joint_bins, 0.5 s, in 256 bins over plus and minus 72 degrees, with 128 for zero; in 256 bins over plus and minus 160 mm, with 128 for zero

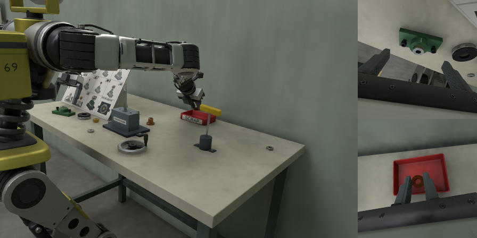R joints 87 19 -109 65 -122 41 -121, 683 -98 73, 67 11 -73, 16 -99 0, 24. L joints 89 79 -106 109 107 -93 48, 277 351 66, -46 -17 -87, 34 -94 0, 110. Torso joints 363. Base. Camera -297 -838 388, 72 62 -30, 66 -74 6

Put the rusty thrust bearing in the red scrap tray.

125 125 128 120 130 125 124 1 128 128 128 128 128 128 128 255 128 128 128 128
